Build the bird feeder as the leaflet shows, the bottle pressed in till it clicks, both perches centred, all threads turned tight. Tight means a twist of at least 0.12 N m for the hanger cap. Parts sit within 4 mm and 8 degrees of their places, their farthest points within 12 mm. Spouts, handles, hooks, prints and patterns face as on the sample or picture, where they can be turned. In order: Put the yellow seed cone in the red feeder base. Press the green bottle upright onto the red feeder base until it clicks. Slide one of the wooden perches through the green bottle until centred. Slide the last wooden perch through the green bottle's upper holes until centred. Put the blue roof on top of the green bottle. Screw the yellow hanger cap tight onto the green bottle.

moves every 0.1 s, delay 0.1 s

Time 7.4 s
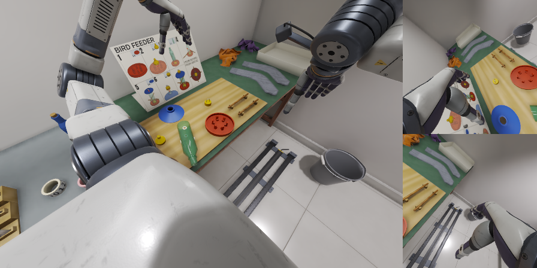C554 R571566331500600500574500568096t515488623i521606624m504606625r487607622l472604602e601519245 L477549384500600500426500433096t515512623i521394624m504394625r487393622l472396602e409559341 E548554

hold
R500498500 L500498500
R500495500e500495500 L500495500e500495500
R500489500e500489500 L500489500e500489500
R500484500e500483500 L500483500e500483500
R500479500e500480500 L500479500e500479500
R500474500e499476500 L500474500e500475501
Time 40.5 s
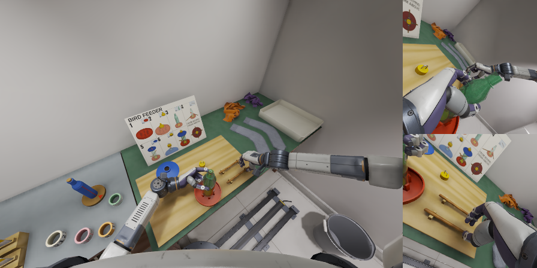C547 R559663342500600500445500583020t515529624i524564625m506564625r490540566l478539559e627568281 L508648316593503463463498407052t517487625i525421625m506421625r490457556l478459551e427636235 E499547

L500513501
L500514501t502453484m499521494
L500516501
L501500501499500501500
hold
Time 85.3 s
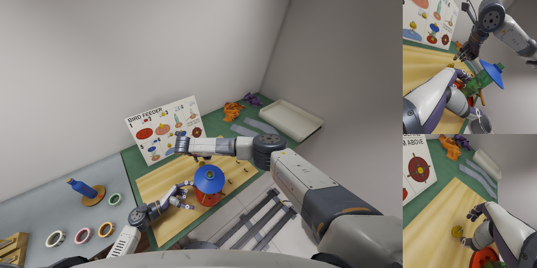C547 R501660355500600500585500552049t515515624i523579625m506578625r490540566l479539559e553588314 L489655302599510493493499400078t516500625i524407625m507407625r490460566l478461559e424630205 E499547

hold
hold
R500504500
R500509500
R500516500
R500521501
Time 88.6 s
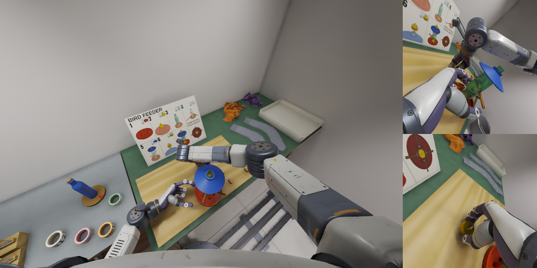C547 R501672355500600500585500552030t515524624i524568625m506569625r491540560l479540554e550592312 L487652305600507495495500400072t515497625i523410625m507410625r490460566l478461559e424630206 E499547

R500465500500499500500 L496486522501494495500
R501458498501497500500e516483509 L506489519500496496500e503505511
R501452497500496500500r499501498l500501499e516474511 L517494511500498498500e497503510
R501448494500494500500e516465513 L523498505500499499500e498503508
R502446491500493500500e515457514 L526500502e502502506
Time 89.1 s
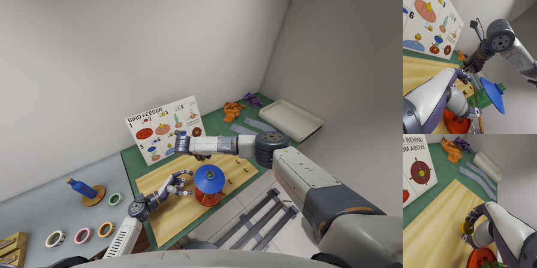C547 R501651354500600501583500556030t515524624i524568625m506569625r490541557l479540552e557580317 L489646314600500502502500400072t515497625i523409625m507410625r490460566l478461559e425632211 E499547

R504448484500492500500r500502499l500501499e516455511 L527500501e501502507
R504449479499492500500e514449509 L528500500e502502507
R505454471499491500500e511445507 L526500500
R507461464499491500500e511448503 L523500501e506503506
R508470457499490499500e510458500 L518499501e501501507
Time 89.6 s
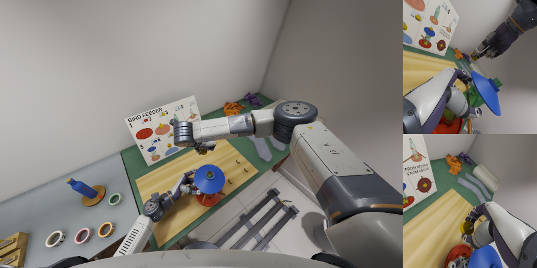C547 R503623341499600501573500569030t515524624i524568625m506569625r490543556l478542551e564554321 L503646315600500503503500400072t515497625i523409625m507410625r490460566l478461559e427633214 E499547

R509479452499490499500e507465498 L512499500e498498506
R509490451499491500500e502474498 L506501499e496500503
R509496453500492500500e501485499 L502500500
R507501462499494500500e496494499
R504502475499497500500e495496500
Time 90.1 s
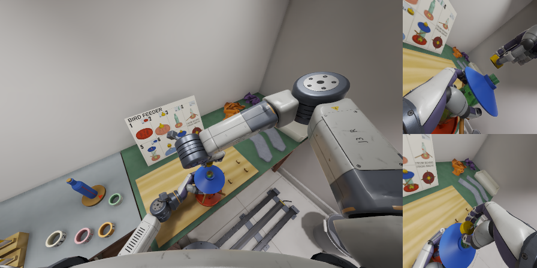C547 R507618320500600501562499578030t515524624i524568625m506569625r490543556l478542551e566543321 L507646315600500503503500400072t515497625i523409625m507410625r490460566l478461559e426634216 E499547

R502502487499498500500e494495499
hold
hold
L500500500
R500500500
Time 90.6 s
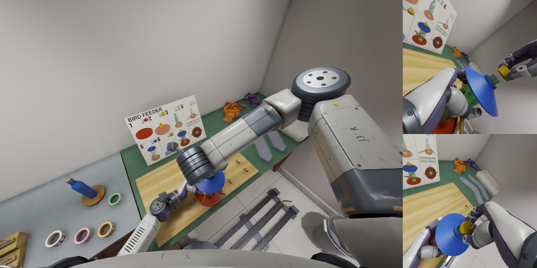C547 R508618315500600500560500580030t515524624i524568625m506569625r490543556l478542551e565541320 L507646315600500503503500400072t515497625i523409625m507410625r490460566l478461559e426634216 E499547

hold
hold
R500500500
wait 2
Lt500496500i500505500m500505500
hold
Li500505500m500505500
Lt500497500i500505500m500505500
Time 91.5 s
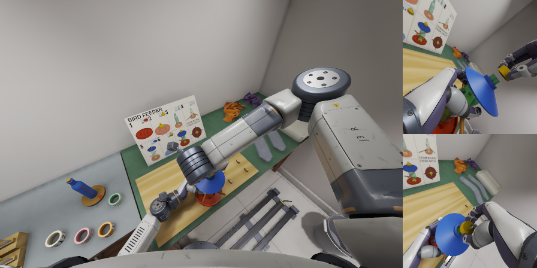C547 R508618315500600500560500580030t515524624i524568625m506569625r490543556l478542551e565542320 L507646315600500503503500400065t515494625i523414625m506414625r490460566l478461559e426634216 E499547

Lt500497500i500505500m500505500
Lt500496500i500505500m500505500
Lt500496500i501500500m500501500
Lt500496500i500499500m500499500
Lt500497500i500502500m500502500r500500499
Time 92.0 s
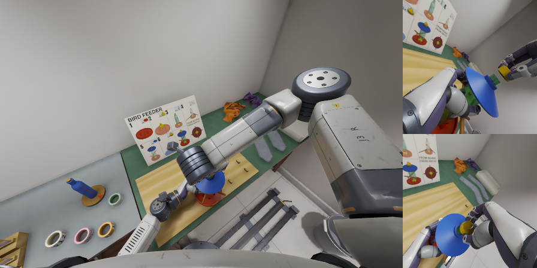C547 R508618315499600500560500580030t515524624i524568625m506569625r490543556l478542551e565542320 L507646315600500503503500400057t515490625i524418625m507418625r490460566l478461559e426634216 E499547

Rt503514497i499493499 Lt500493500i499506500m500506499r500500498l501499498
Lt501487499i499509499m500509498r500500497
Lr500500497l501499497
Lt501485498i500508499m499509498r500500497
Lr500500497l500500498
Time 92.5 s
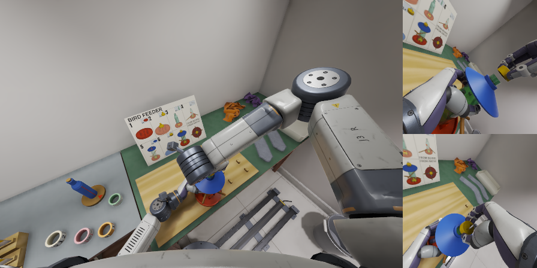C547 R508618315500600500560500580030t517524624i524568626m506569625r490543556l478542551e565542320 L507646315600500503503500400054t515489625i523420625m507420625r490460563l479460557e426634216 E499547

Rt500514497 Lr500500497l500500498
Lm500508499r500500497l500500498
hold
Lr500499497l500499498
R500502500
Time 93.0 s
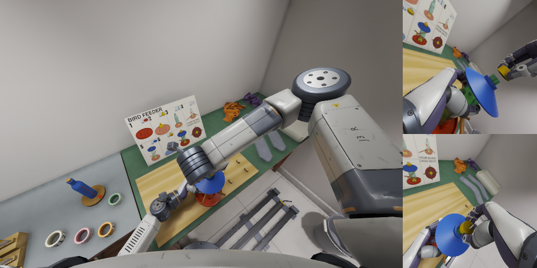C547 R508618315500600500560500580030t516524624i524568626m506569625r490543556l478542551e565542320 L507646315600500503503500400054t515489624i524420625m506420625r490460559l479460554e426634216 E499547

R500505500
R499508500500500499500 Lr499499499l500499498
R499509500
R500509500
R500509499 Lr500498499
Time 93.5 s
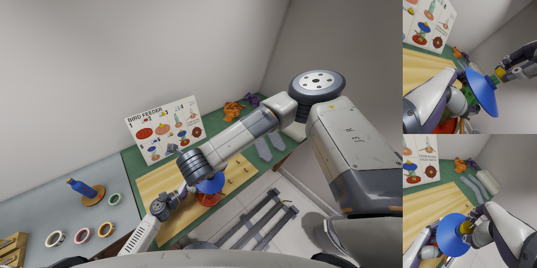C547 R508622315500600500560500580030t516524624i524568626m506569625r490543556l478542551e564544321 L507646315600500503503500400054t515489624i524420625m506420625r490459557l478458551e426634216 E499547

R500507500
R500505500
hold
hold
R500501500500508500500 L500499500
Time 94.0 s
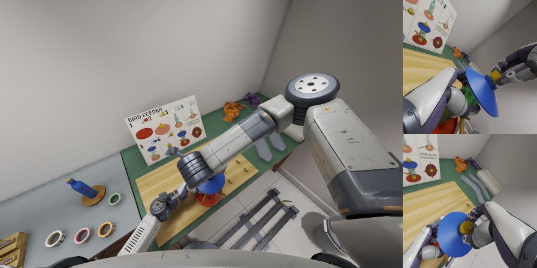C547 R508624315500600500560499580029t516524624i524568625m506568625r490543556l478542551e563545321 L507646315600500503503500400054t515489624i524420625m506420625r490457556l478458551e426634216 E499547

R500500500500516500500 L500498500
R500500500500525500500e486496501 L500497500
R500500500499533500500e482487500 L500496500
R500500500500543500500e482491500
R500500500500549500500e487497500
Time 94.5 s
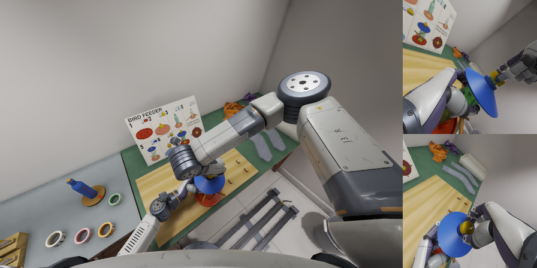C547 R508624315500600500590500543029t515524624i524568625m506569625r490543556l478542551e556543321 L507645315600500503503500400054t514489624i524420625m506420625r490457556l478458551e426634216 E499547

R500501500500553500500e492499500
R500501500500554500500
R500501500500555501500
R500501500500557501500
R500502500500556500500e521511500
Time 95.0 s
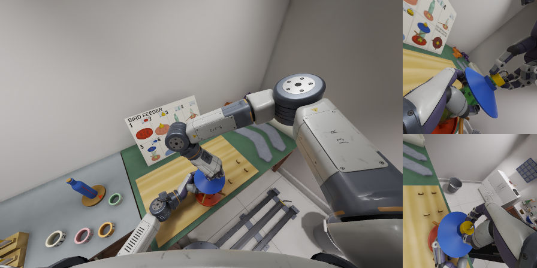C547 R508624315500600501587500451029t515524624i524568625m506569625r490543556l478542551e558547321 L507645315600500503503500400054t514488624i524420625m506420625r490457556l478458551e426634216 E499547

R500502500500556500500
R500501501500555501500e537513496
R501502500500557501500
R501501500500556501500
R501501501500556501500
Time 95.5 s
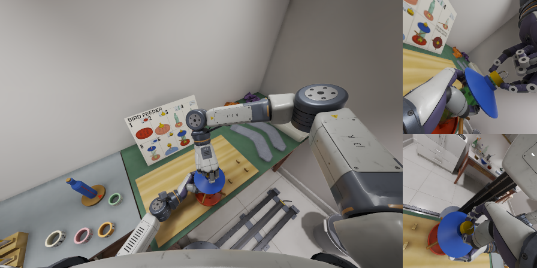C547 R508623314501600500508500400029t515524624i524568625m506569625r490543556l478542551e575551319 L507645315600500503503500400054t514488624i524420625m506420625r490457556l478458551e425633216 E499547

R500501500501556501500 Lt504486498
R500501500501555500500
R501501500501555500500
R501502501500553501500
R501501500500547501500
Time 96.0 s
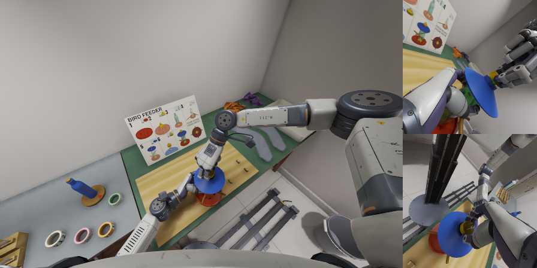C547 R508623315501600500423501436029t515524624i524568625m506569625r490543556l478542551e597549311 L507645315600500503503500400054t515488624i524420625m506420625r490457556l478458551e425634216 E499547

R500501500501540501500
R500501500501531501500e513479490
R500501500501522500500
R501501500501512500500
hold
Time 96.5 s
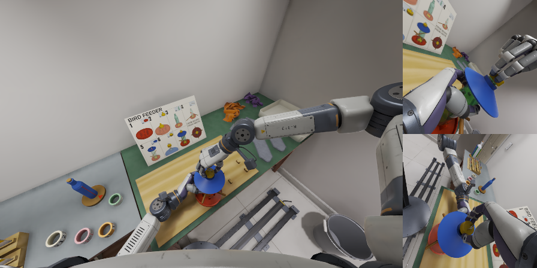C547 R508624315500600500402500480029t515524624i524568625m506569625r490543556l478542551e603541306 L507645315600500503503500400054t515489624i524420625m506420625r490457556l478458551e426634216 E499547

R501502500500501500500
hold
hold
Rt502511498i499494499m499495499
R501502500501498500500t501504499i500498499m500498499
R501502500501492500500t500499500i500501500m500501500
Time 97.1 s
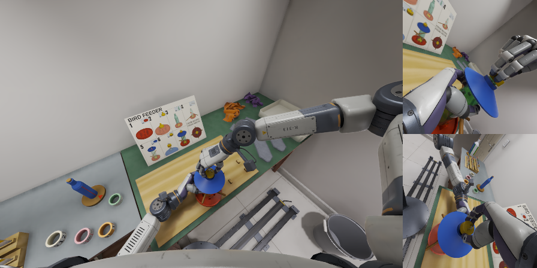C547 R508624315500600500402500481030t515524624i524568626m506569625r490543556l478542551e603541306 L507645315600500503503500400054t515489624i524420625m506420625r490457556l478458551e426634216 E499547

R501501500500484500500t500497500i500503500m501503500
R500501500500474500500t499495500i500505500m500505500
R499501500500466500500t499491500i500511500m500510500r500499502l500499501
R499500500500458500500t500494500i500508500m500507500r500498506l501498505 Lt501485499
R500500500500451500500t500497500r500498504l500499504
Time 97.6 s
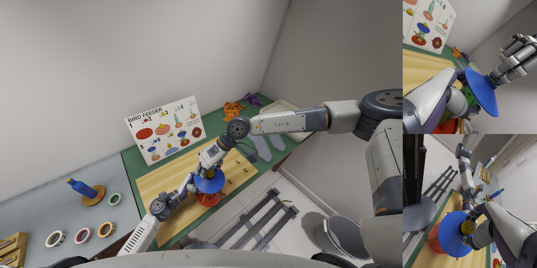C547 R508624315500600500417500444046t515516624i524577626m506577625r490542557l478541552e598550310 L507645315600500503503500400054t516489624i524420625m506420625r490457556l478458551e425634216 E499547

R500500500500447500500r500497504l500499503
R499500500500445500500r500498504l500500502
R499500500500444499500
R500500500500444499500l501500502
R500500500500444499500r500500502
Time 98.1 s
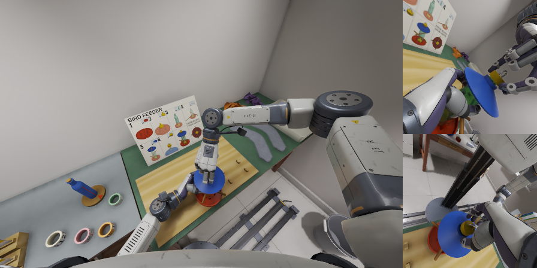C547 R508624315500600500497500400049t515515624i524579626m506579625r490539564l478540557e576553319 L507645315600500503503500400054t515489624i524420625m506420625r490457556l478458551e426634216 E499547

R500500500501445499500r500501501l500500502e457492508
R500500500501444500500r500501501
R501500500500444500500r500501501
R501500500500445499500
R500500500501444499500l501499501
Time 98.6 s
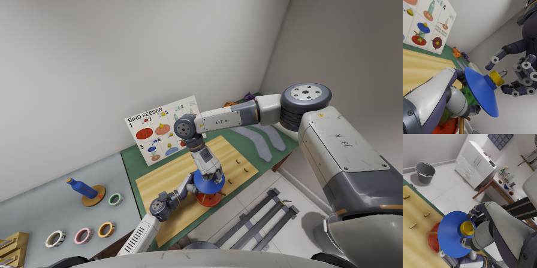C547 R508624315500600499581500442049t515515624i524579626m506579625r490540566l478540559e559549321 L507645315600500503503500400054t515489624i524420625m506420625r490457556l478458551e426634216 E499547

R500500500500444500500e483483499
R500500499500445500500
R500499500500446500500
R500500500500448500500
R500500500500454500500
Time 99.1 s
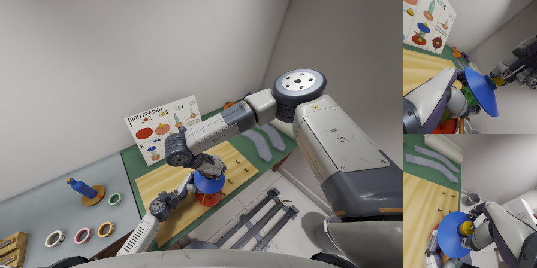C547 R508624315500600500594500535049t515515624i524579626m506579625r490540566l479539560e555540321 L507645315600500503503500400054t515489624i524420625m506420625r490457556l478458551e425634216 E499547

R500500499500462500500 Lt500485499m500508498
R500500500500471500500
R500500500500479500500
R500500500500489500500
R500500499500496500500
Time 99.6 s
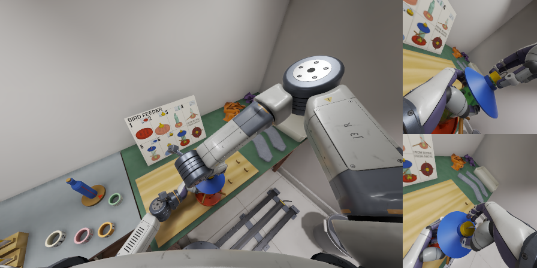C547 R508624315500600500561500580049t515515624i524579626m506579625r490540566l479539560e559536320 L507645315600500503503500400054t514489624i524421625m506421625r490457556l478458551e425634216 E499547

hold
hold
hold
Rt500505500i500495500m500496500 Lt503484499
hold
R500500500500501500500t500505500i500495500m500496500
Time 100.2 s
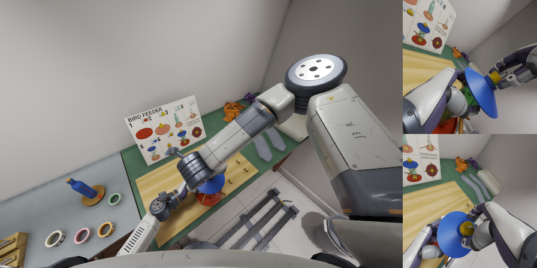C547 R508624315500600500559500580045t515517624i524577626m506577625r490540566l479539560e559535320 L507645315600500503503500400054t515489624i524421625m506421625r490457556l478458551e425634216 E499547

Rt500504500i500494500m500496500
Rt500504500i500494500m500496500
R500500500500502500500t500504500i500494500m500496500
R500500500500508500500t500504500i500494500m500496500
R500500500500515500500t500499500i499499500m500496501
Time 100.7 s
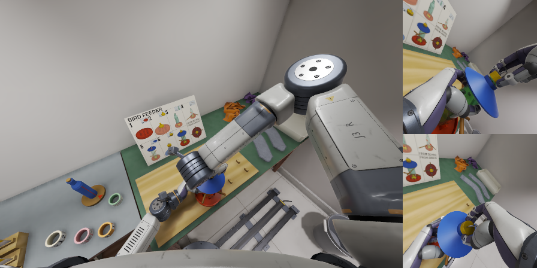C547 R508624315500600500562500579033t515522625i524569626m506571625r490540566l479539560e558536320 L507645315600500503503500400054t515489625i524421625m506421625r490457556l478458551e425634216 E499547

R500500500500524500500m500496501
R500500500500533500500t501503500i499497500m500500499
R499501500500542500500t501510499i500494499m500499499r500500499l500500499
R500501500500549500500t502514497i500492498m500497498r500500497l500500497
R500501500500553500500m500495499l501500497e500517502
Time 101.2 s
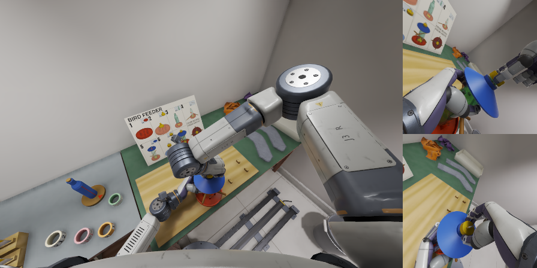C547 R508624315500600500594500534031t514522625i524567626m506569625r490540566l479539559e555543321 L507645315600500503503500400054t515489625i524421625m506421625r490457556l478458551e425634216 E499547

R500500501500555500500t503513497i499492498m500495498r500500497
R500500501500555500500t503514497i498491498m499494498r500500497l501501497
R500501500500554500500t503515497i498490498
R501501500500555500500r500500497l500500498
R501500500501555500500r500500497l500500498e528507497
